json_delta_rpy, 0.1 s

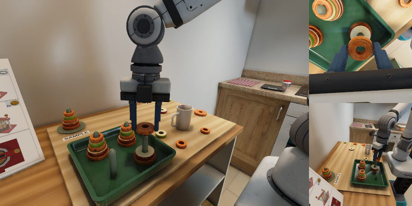R 382 291 121, 0 0 -100, -68 -73 0, 46. Base. Camera 120 501 306, 69 -63 -34, -66 -75 4

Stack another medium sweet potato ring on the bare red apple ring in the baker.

{"arm": {"position": {"x": 0.0, "y": 0.6, "z": -2.5}, "grip": 0.39}}
